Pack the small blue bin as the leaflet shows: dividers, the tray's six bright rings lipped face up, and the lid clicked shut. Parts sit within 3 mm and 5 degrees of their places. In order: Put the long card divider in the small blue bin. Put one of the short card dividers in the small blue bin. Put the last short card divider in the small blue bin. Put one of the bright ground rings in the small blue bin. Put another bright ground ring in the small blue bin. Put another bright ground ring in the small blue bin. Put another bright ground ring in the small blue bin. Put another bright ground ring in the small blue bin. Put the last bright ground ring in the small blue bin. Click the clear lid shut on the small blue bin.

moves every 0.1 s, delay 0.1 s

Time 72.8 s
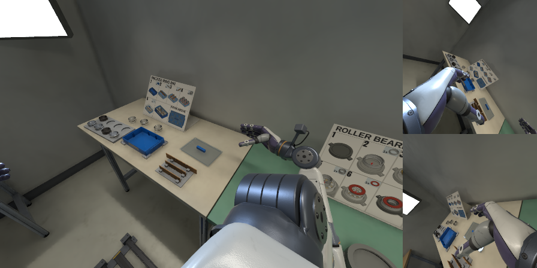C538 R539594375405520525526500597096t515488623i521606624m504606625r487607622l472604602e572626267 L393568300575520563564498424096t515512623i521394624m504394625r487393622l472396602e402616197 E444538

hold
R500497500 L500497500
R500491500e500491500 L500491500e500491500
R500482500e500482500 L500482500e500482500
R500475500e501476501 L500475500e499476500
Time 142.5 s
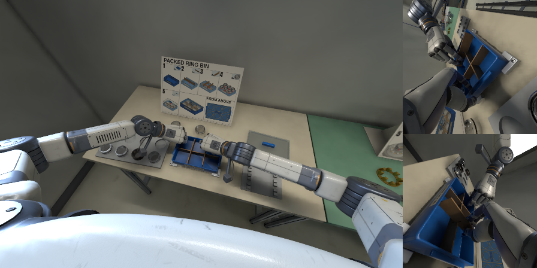C555 R504656347490584553407474525000t515538625i524551625m506553626r490543556l478542551e602606278 L472658359513587548404500527006t515468624i515438625m506456574r490460566l478461559e383588298 E509554

Lt500496500
Lt500496500i500505500
Lt500496500i500505500
Lt500495500i500505500
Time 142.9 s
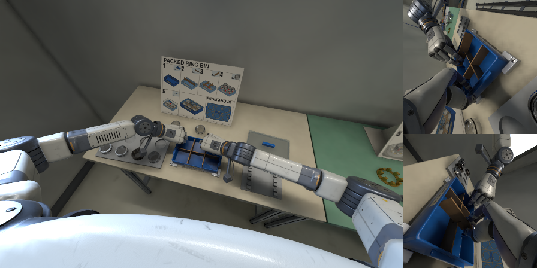C555 R504656347490584553407474525000t515538625i524551625m506553626r490543556l478542551e602606278 L472658359513587548404500527000t515464624i516443626m506456574r490460566l478461559e383588298 E509554

Lt500501500i501505500
Lt500497499i500502499
Lt501493498i501505498m500500499r500500499l501500499
Lm500500497r500500497l501500497
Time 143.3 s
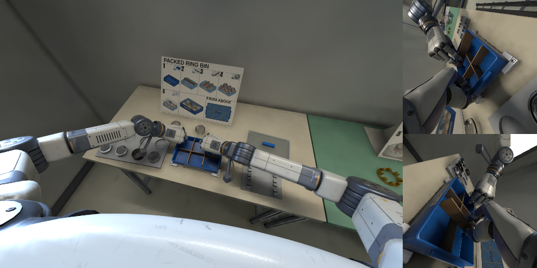C555 R504656347490584553407474525000t515538625i524551625m506553626r490543556l478542551e602606278 L472658359513587548404500527000t515463625i516447625m506456574r490460566l478461559e383588298 E509554

Lt501494498
Lm500500497r500500497
Lm500500497r500500497l500500498
Lm500500497
Lt501494498m500500497r500499498l500499498
L501500498t501493498i501504498m500500497r500499498
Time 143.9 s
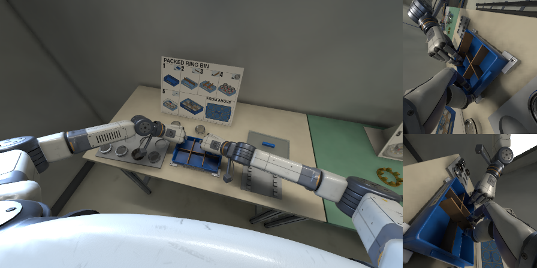C555 R504656347490584553407474525000t515538625i524551625m506553626r490543556l478542551e602606278 L472658359513587548404500527000t515462624i517447625m506456568r490460561l479461555e383588298 E509554

L501499497i501505498l500499498
L501499496t501492498i501505498m500500498r499499498
Lt502490497i501506498m500500498r499499498l500499498
L500500496t503488497i501507498m500499498
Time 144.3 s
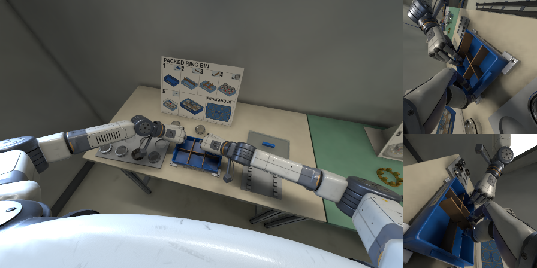C555 R504656347490584553407474525000t515538625i524551625m506553626r490543556l478542551e602606277 L472658359513587548404500527000t514463624i517448624m506456566r490459559l479459553e383588298 E509554

R501500499 L500501496t503487496m500499498r500499498
L501502497i501508497l500499499
R501500500 L501503497m500500499
L501503498t504488496r500499499
R500499501 L500504498
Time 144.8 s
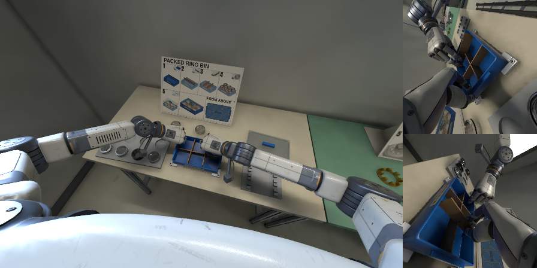C555 R505656347490584553407474525000t515538625i524551625m506553626r490543556l478542551e603606277 L472659359514586548404500527000t513462624i517449625m506455563r490458557l478458551e383589297 E509554

L500504499
R500498501 L500505499
R500498502 L501505499
L501504500
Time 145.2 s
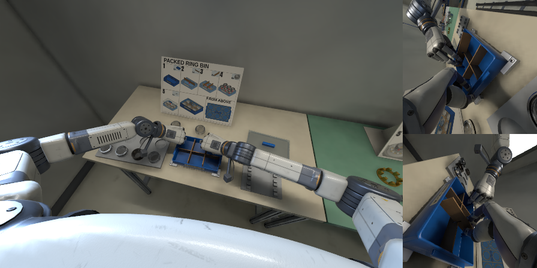C555 R505656348490584553407474525000t516538625i524551625m506553626r490543556l478542551e602606278 L472660359514586548404500527000t514462624i517449625m506455563r490457556l478458551e383589298 E509554

L500504500
R500499501
hold
L501502499t505487496i501507497
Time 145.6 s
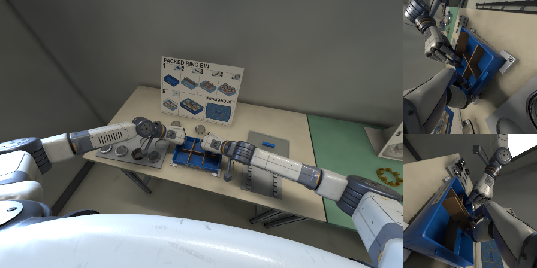C555 R505656348490584553407474525000t516538625i524551625m506553626r490543556l478542551e602605278 L473661360514587548404500527000t514462624i517449625m506455563r490457556l478458551e384590298 E509554

hold
Rt502512496i498496499
hold
L501501499
hold
R501500500
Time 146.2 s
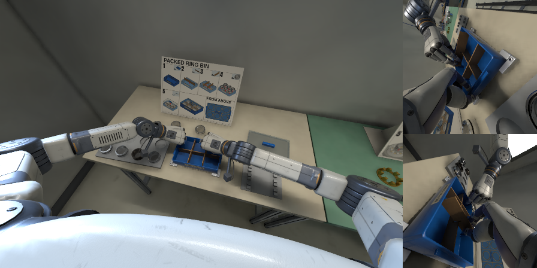C555 R505656348490584553407474525000t516538625i524551626m506553626r490543556l478542551e602605278 L473661360514587548404500527000t514462624i517449625m506455563r490457556l478458551e384590298 E509554

R501502500
R501503499
R501504499
R501504499
R500504499t501512496i499497499
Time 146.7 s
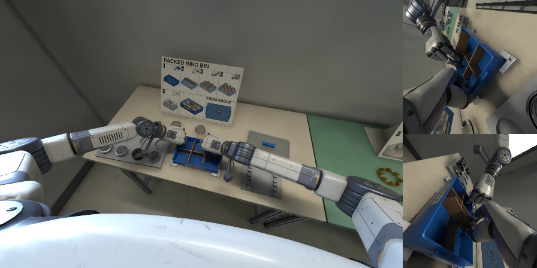C554 R505657348490584553407474525000t516538625i524551626m506553626r490543556l478542551e602606278 L473661360514587548404500527000t514462624i517448625m506455563r490457556l478458551e384590298 E509554

R500503499502500500500
R500502499503500500500
R500502499504500500500
R500502499504500500500
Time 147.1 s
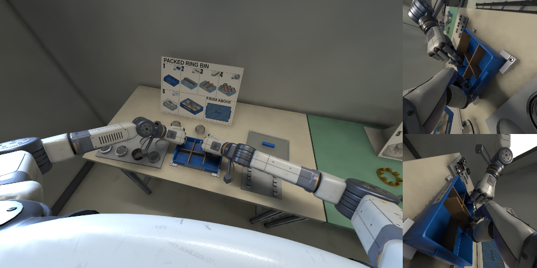C554 R505658348490583555407473524000t515538625i523551626m506553626r490543556l478542551e602607276 L473661360514587548404500527000t514462624i517448625m506455563r490457556l478458551e384590298 E509554

R499502499504500500500
R499502499504501500500
hold
R499502500 Lt505487496i501506498
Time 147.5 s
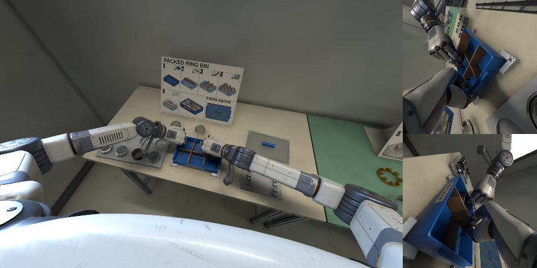C554 R505658348490580559407472523000t515538625i523551626m506553626r490543556l478542551e601610273 L473661360514587548404500527000t514462624i517448625m506455563r490457556l478458551e384590298 E509554

hold
hold
R500500500501500501500
R500499500502500501500
R501498500503500500500
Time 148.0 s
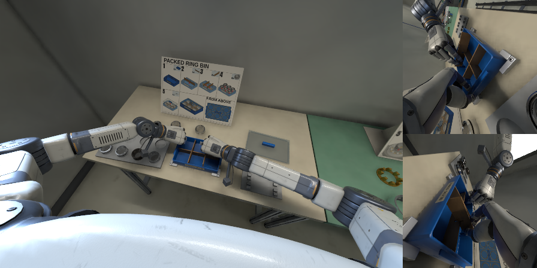C554 R505658348490579560407471523000t515538625i523551626m506553626r490543556l478542551e601611272 L473661360514587548404500527000t514462624i517448625m506455563r490457556l478458551e384590298 E509554

R501497499503500500500
R501496499504500500500 L500501499
R501495499
R501494499502501500500
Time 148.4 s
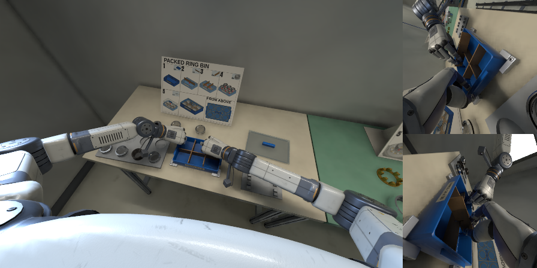C555 R505658348490577563407470522000t516538625i523551626m506554626r490543556l478542551e601612270 L473661360514587548404500527000t514461624i517448625m506455563r490457556l478458551e384590298 E509554

R501495500
R500495500501502501500t500510497
hold
hold
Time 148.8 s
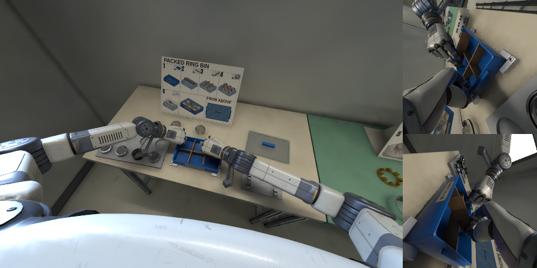C555 R505657348491576565407470522000t516539624i524552626m506554627r490543556l478542551e601613269 L473661360514587548404500527000t514461624i517448625m506455563r490457556l478458551e384590298 E509554

R501497500500501500500
hold
hold
R501499500t500513496m499488494
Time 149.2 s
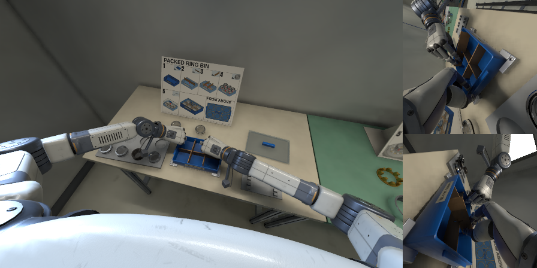C555 R505656348492576565408470524000t516539625i524551626m507554627r490543556l478542551e600614268 L473661360514587548404500527000t515461624i517448625m506455563r490457556l478458551e384590298 E509554

R501500500t501519493i498492497m499485492l501499501
R500501500t502523490i498490496m498483490 Lt506487495i501507497
R500502500t501517493i498493497m497487493
Rt500506498i499498499m497495497l500501500
R500501500t500499500i500502500m499502500
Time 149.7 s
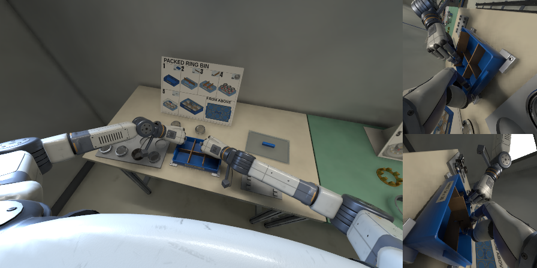C555 R505657348492576565408470524000t516539624i524550626m508553626r490543556l478541551e600614268 L473661360514587548404500527000t515461624i517448625m506455563r490457556l478458551e384590298 E509554

Rt500497500i500504500m500504500l500501499
Rt500495500i500506500m500505500
Rt500490499i500512500m499510499r500499502l501498502
Rm499507499r500498507l501497504
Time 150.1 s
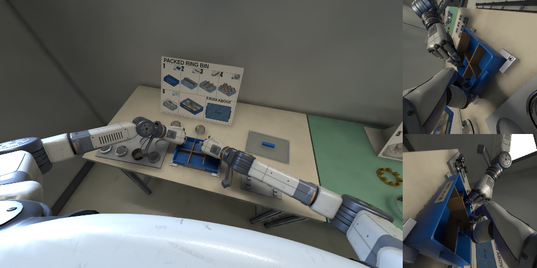C555 R505657348492576565408470524005t516535625i524554625m508557626r490543556l478542551e600615268 L473661360514587548404500527000t515461624i517447625m506455563r490457556l478458551e384590298 E509554

Rt500497500i500506500r500499505l500498504
R500499498i500502500
R499491496r500500502l500500502
R499482493499500500500
